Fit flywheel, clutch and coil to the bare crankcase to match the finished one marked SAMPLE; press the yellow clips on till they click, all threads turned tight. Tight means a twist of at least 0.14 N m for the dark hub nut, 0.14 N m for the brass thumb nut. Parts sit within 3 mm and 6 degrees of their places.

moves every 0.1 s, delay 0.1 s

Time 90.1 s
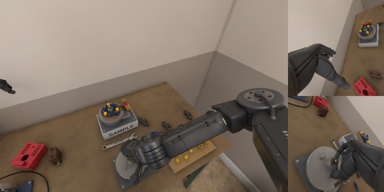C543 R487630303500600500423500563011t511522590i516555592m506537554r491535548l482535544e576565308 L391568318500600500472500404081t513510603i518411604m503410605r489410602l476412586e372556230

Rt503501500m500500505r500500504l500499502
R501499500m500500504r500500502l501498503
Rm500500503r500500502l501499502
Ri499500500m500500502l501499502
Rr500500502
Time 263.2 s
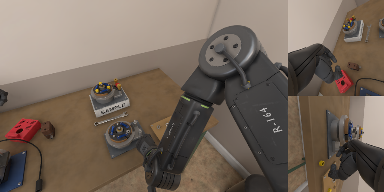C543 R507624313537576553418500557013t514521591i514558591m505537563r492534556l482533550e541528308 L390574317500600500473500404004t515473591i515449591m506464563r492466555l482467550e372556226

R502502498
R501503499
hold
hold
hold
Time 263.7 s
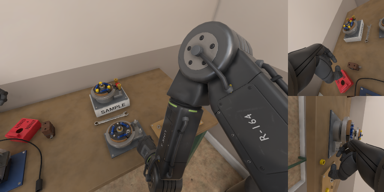C543 R508624312538572558416500554013t514521591i514558591m505537563r492534556l482533550e532526304 L390574317500600500473500404004t515473591i515449591m506464563r492466555l482467550e372556226

hold
R500500499
R500501499
hold
R501501499500500499500
R501500499
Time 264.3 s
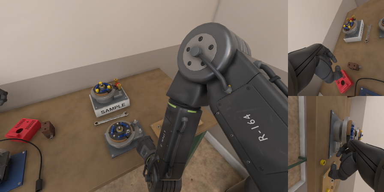C543 R507625312538572558416500554013t514521591i514558591m505537563r492534556l482533550e531526304 L390574317500600500473500404004t515473591i515449591m506464563r492466555l482467550e372556226

hold
hold
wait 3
R501499499e504500499 Le500505503
Re505499498 L501498499
Re507499497 Le500510505
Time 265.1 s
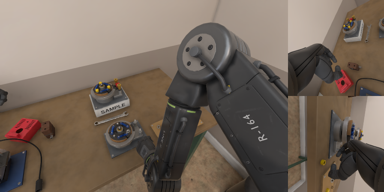C543 R508625312538572558416501554013t514521591i514558591m505537563r492534556l482533550e531526304 L390574317500600500473500404004t515473591i515449591m506464563r492466555l482467550e372556226

Re506499496 Le500510505
Re506499495 Le500510505
Re506499494 Le500511506
Re507499494 Le500511506
Re507499494 Le500511506
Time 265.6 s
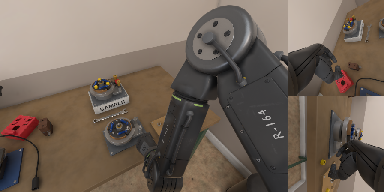C543 R508619312538572558416501554013t514521591i514558591m505537563r492534556l482533550e534520303 L390568317501600500473500404004t515473591i515449591m506464563r492466555l482467550e372554228

Re507499494 Le500510506
Re507500494 Le500509505
hold
Re505500495 L501500499e500504502
hold
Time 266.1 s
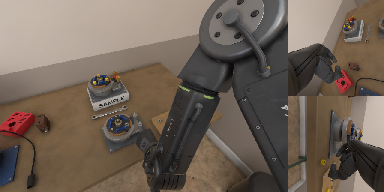C543 R507612312538572558416501554013t514521591i514558591m505537563r492534556l482533550e537514300 L390561317501600500473500404004t515473591i515449591m506464563r492466555l482467550e372552230

Re503500496 Le500502501
R501500499 L502499499
hold
hold
hold
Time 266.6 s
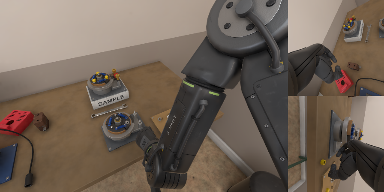C543 R508610312538572558416501554013t514521591i514558591m505537563r492534556l482533550e538511299 L390559317501600500473500404004t515473591i515449591m506464563r492466555l482467550e372550231

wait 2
R502500498501499501500e503505503
R502501497502499501500e506508507
R502503498e507512509
R502505499e506513509
R501506499e504512508
